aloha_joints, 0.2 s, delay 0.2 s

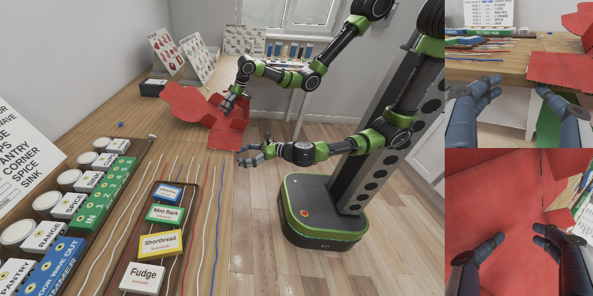R joints -15 26 83 -5 -98 -50, 677 -10 39, 43 55 -72, 20 71 67, 45, tips 0 -32 146, 12 30 146, -12 30 146. L joints 17 -11 97 74 -49 13, 592 272 -11, 95 16 -26, 14 -99 -9, 55, tips 0 36 145, 12 -35 147, -12 -35 147. Torso joints 550. Base. Camera 637 887 506, 4 -79 -62, -100 -8 4
[0.289, -0.197, 1.694, 1.287, -0.858, 0.229, 0.43, 0.000, 0.036, 0.145, 0.012, -0.035, 0.147, -0.012, -0.035, 0.147, -0.263, 0.449, 1.452, -0.091, -1.714, -0.875, 0.36, 0.000, -0.032, 0.146, 0.012, 0.030, 0.146, -0.012, 0.030, 0.146, 0.550, 0.000, 0.000, 0.000]

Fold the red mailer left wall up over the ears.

[0.452, -0.003, 1.623, 1.176, -1.446, -0.064, 0.43, 0.000, 0.036, 0.145, 0.012, -0.035, 0.147, -0.012, -0.036, 0.147, -0.259, 0.443, 1.430, -0.084, -1.692, -0.877, 0.56, 0.000, -0.057, 0.146, 0.012, 0.030, 0.146, -0.012, 0.030, 0.146, 0.549, 0.000, 0.000, 0.000]
